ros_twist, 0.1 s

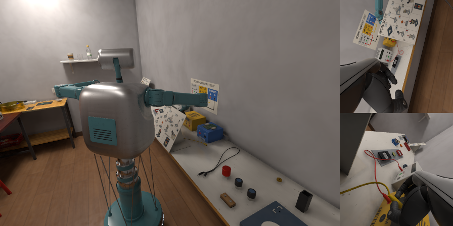R 594 -253 109, 20 -10 -97, 73 68 8, 1, tips 18 35 106, 19 56 108, 7 45 63. L 459 401 253, 32 10 -94, -29 96 0, 9, tips 18 -30 106, 18 -64 108, 6 -44 74. Base. Camera -767 -606 698, 88 31 -36, 32 -95 -4

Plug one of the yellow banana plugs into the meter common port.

right_twist: {linear: {x: -0.025, y: -0.010, z: -0.173}, angular: {x: 0.16, y: 0.10, z: -0.09}}
right_gripper: {position: 0.000}
right_thumb: {thumb_x: 0.000, thumb_y: 0.000, thumb_z: 0.000}
right_index: {index_x: 0.000, index_y: 0.000, index_z: 0.000}
right_middle: {middle_x: 0.000, middle_y: 0.000, middle_z: 0.000}
left_twist: {linear: {x: 0.000, y: 0.000, z: 0.000}, angular: {x: 0.00, y: 0.00, z: 0.00}}
left_gripper: {position: 0.009}
left_thumb: {thumb_x: 0.000, thumb_y: 0.000, thumb_z: 0.000}
left_index: {index_x: 0.000, index_y: 0.000, index_z: 0.000}
left_middle: {middle_x: 0.000, middle_y: 0.000, middle_z: 0.000}
cmd_vel: {linear: {x: 0.000, y: 0.000}, angular: {z: 0.00}}
